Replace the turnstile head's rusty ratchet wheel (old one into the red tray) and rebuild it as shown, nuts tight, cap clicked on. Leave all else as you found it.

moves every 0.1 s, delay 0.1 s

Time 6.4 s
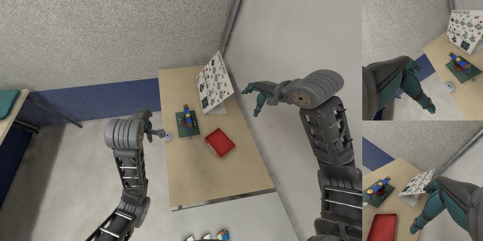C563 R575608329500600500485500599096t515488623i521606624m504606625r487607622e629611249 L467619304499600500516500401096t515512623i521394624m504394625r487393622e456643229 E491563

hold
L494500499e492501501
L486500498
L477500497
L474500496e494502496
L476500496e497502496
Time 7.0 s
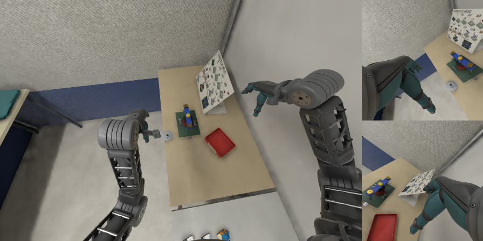C563 R575608329500600500485500599096t515488623i521606624m504606625r487607622e629611249 L462619304499600500516500401096t515512623i521394624m504394625r487393622e453644229 E491563

L482500497
L491500499
hold
L500500500
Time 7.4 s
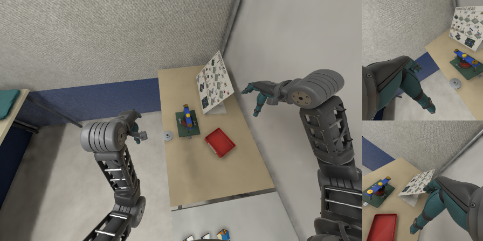C563 R575608329500600500485500599096t515488623i521606624m504606625r487607622e629611249 L454619302499600500516500401096t515512623i521394624m504394625r487393622e452644228 E491563

hold
hold
Rm500499500
Ri498500500m500485500r500492501
Ri496500500m500453485r500462496
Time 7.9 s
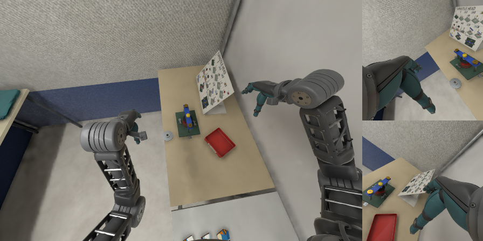C563 R575608329500600500485500599096t515488623i521606624m504606625r487607622e629611249 L454619302499600500516500401096t515512623i521394624m504394625r487393622e452644228 E491563

Ri495500500m501444465r502437471
Ri496500500m502456453r502445450
Rm502481463r503470453
Rr501494471
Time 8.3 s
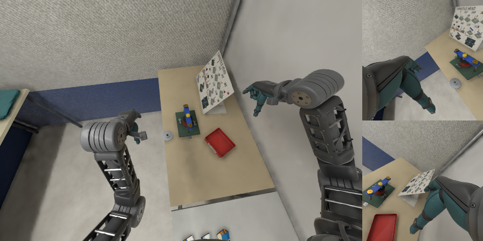C563 R575608329500600500485500599073t515488623i516605624m505546586r489541585e629611249 L454619302499600500516500401096t515512623i521394624m504394625r487393622e452644228 E491563

Rr500500490
Rr500501495
R500501501m500500499
R498504505500500501500
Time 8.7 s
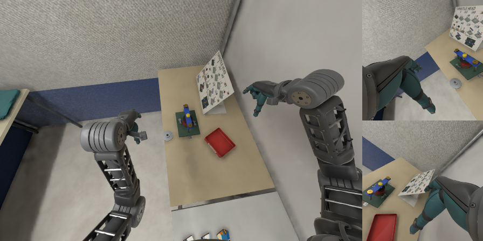C563 R575608329500600500485500599072t515488623i515605624m506544575r490540567e629611249 L454619302499600500516500401096t515512623i521394624m504394625r487393622e452644228 E491563

R495511512500499502500e491509504
R490520521500499504500e483517507
R483531528499498505500e476523510
R476539534499497505500e469525513
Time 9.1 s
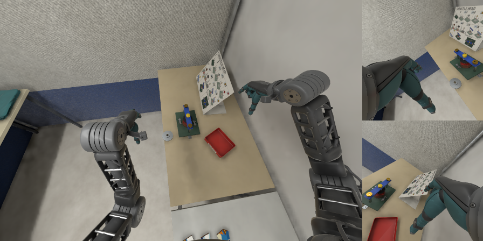C563 R573614334496600499484500599072t515488623i515605624m506544574r490540566e626614250 L454619302499600500516500401096t515512623i521394624m504394625r487393622e452644228 E491563

R467546536499496504500e463527515
R457552536500494502500e457527516
R447557533500493501500e452526515
R439557528501491499500e449523514
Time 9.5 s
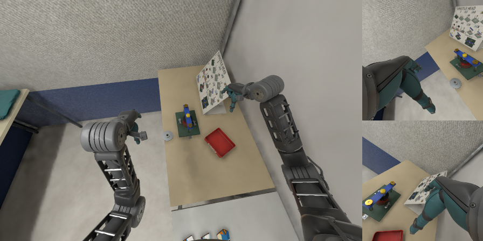C563 R558633348492600497477501597072t515488623i515605624m506544574r490540566e612624256 L455619302499600500516500401096t515512623i521394624m504394625r487393622e452644228 E491563

R434553522502490498500e449519513
R433547515502489496500e451515511
R436539510503489496500e455511509
R444531505503490496500e461507506
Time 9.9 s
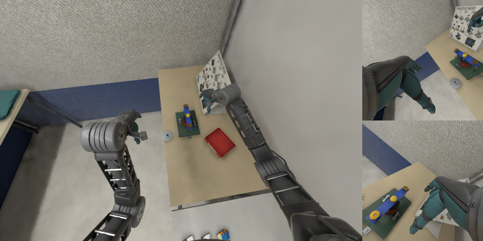C563 R533653356496600497464502593072t515488623i515605624m506544574r490540566e592632262 L455619302499600500516500401096t515512623i521394624m504394625r487393622e452644228 E491563

R455523502503492497500e470505504
R470514500502494498500e480503502 L500500500
R485506500
R495501500501499500500
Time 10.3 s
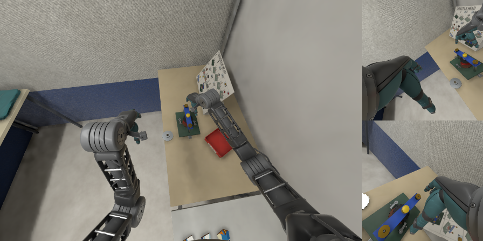C563 R517662357500600499454501589072t515488623i515605624m506544574r490540566e579634264 L454619302499600500516500401096t515512623i521394624m504394625r487393622e452644228 E491563

hold
hold
hold
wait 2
R501500500
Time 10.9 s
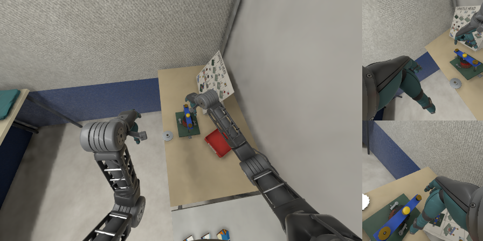C563 R516662357500600500454500589072t515488623i515605624m506544574r490540566e578634264 L454619302499600500516500401096t515512623i521394624m504394625r487393622e452644228 E491563

hold
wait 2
R499503499t500505502i500490502
R499506498t500512501i500483501
R498509497t500511501i500484501
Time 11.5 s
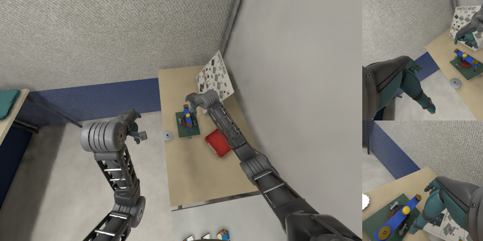C563 R516662357500600500454500589070t515488623i515603624m506544574r490540566e578634264 L454619302499600500516500401096t515512623i521394624m504394625r487393622e452644228 E491563

R498509498t500512500i500489500
R498509498t500511500i500488500
R498508498t500512500
R498508497t500512500i500495500
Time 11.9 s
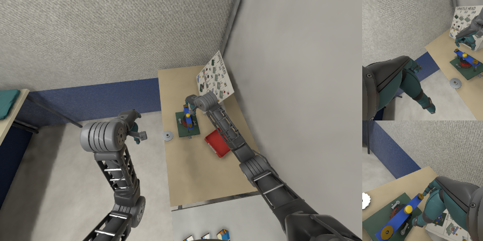C563 R516665356500600500454500589046t515504624i515585626m506544574r490540566e578635262 L454619302499600500516500401096t515512623i521394624m504394625r487393622e452644228 E491563

R498508498t500504500i500496500
R498509498t501520498i502478496m500500498r500500498
R498509498t500503500i500499500m500499500r501500500
R498508498t500504500i500498500m500500501r501500500
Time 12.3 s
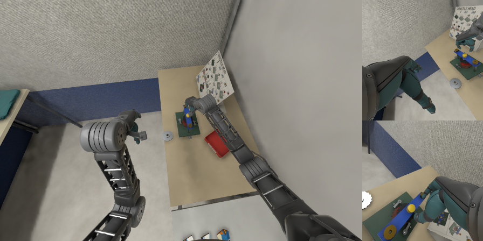C563 R515669355500600500454500589028t515515624i516573625m506544574r490540566e578636261 L454619302499600500516500401096t515512623i521394624m504394625r487393622e452644228 E491563

R499508498t499494501i498512502m500500501r500500501
R499508499
R499509499
R499509500
